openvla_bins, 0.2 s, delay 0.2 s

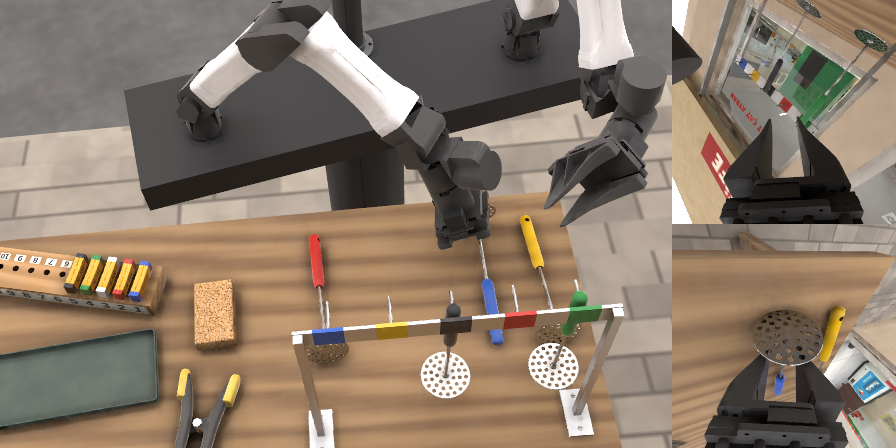R 231 9 1415, 43 71 56, 90 -27 -36, 32. L 304 -17 1176, -55 70 -46, 69 69 22, 32. Camera 1228, -8 -55 -83

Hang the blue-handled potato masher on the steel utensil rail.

129 128 128 127 129 128 109 128 128 128 128 128 128 107
